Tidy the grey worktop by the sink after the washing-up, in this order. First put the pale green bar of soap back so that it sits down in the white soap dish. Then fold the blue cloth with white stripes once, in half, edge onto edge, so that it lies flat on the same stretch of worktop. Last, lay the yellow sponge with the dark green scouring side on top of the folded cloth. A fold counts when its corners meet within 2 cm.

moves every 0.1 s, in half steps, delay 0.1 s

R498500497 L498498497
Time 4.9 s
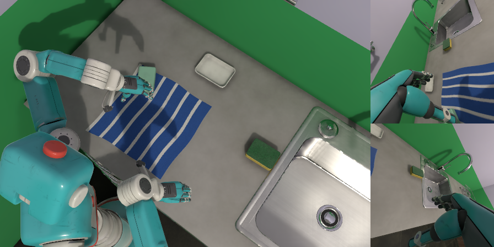C570 R493735289500600500599500515064t510492581i514569582m503570583r492570580l481569568e483704233 L468730351500600500401500485063t510508581i514431582m503430583r492430580l481431568e403713365

R498504497 L498504497
R498516497e504522502 L499516498e498508497
R499532498e505542504 L497532499e497522495
R499548498e508554505 L498546497e496532493
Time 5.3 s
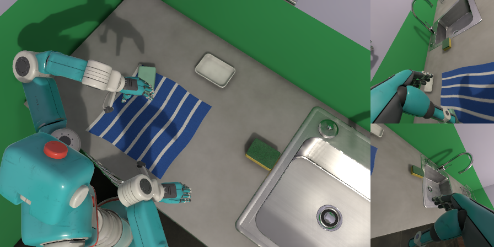C570 R493737289500600500599500515064t510492581i514569582m503570583r492570580l481569568e484706233 L468732351500600500401500485063t510508581i514431582m503430583r492430580l481431568e402714364

R499556498e508556502 L498556497e493532492
R496552498e508552502 L498552497e494534494
R496540498e505546501 L496542498e500536496
R496540498e505548501 L496540498e501538497
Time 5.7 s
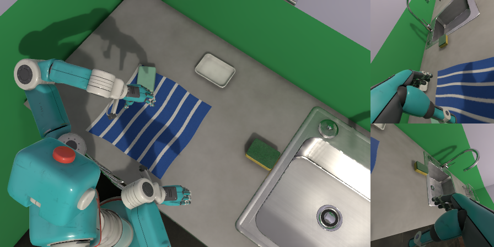C570 R493749289500600500599500515064t510492581i514569582m503570583r492570580l481569568e485717234 L468744351500600500401500485063t510508581i514431582m503430583r492430580l481431568e401720363

R498542497e505548501 L496540498e501538497
R498536497e504544502 L497536499e502536496
R498522497e502534503 L496522498e503530498
R496506498
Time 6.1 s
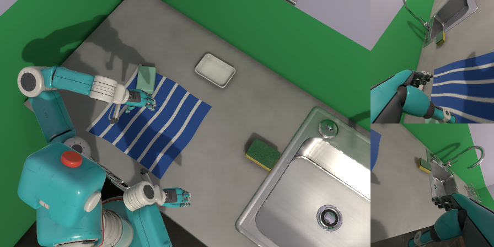C570 R493757289500600500599500515064t510492581i514569582m503570583r492570580l481569568e486727234 L468752351499600500401499485063t510508581i514431582m503430583r492430580l481431568e400728361

hold
hold
hold
hold
L499500498i500499500
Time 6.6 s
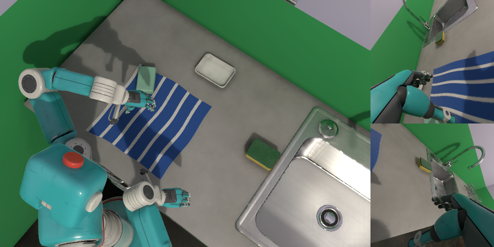C570 R493757289500600500599500515064t510492581i514569582m503570583r492570580l481569568e486728234 L468752351500600500401500485063t510508581i514431582m503430583r492430580l481431568e400730361

Lt500504499i500495498m500498499r500499500
Lt500510495i500489494m500492496r500495498l500498498
Lt499514492i500484490m500486492r500489493l499494496
Lt499513490i500485489m500486490r500487492l499489491
Li500491492m500490492r500488491l498488489
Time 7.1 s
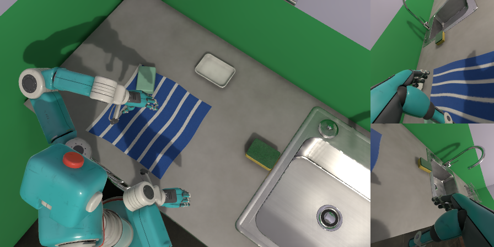C570 R493757289500600500599500515064t510492581i514569582m503570583r492570580l481569568e486729234 L468752351500600500401500485063t509519575i514419576m503420577r492422576l481428565e400730361

Li500496495r500492494
Lt501501498i500498497l500497496
Li500498497l500498497
Li500498497
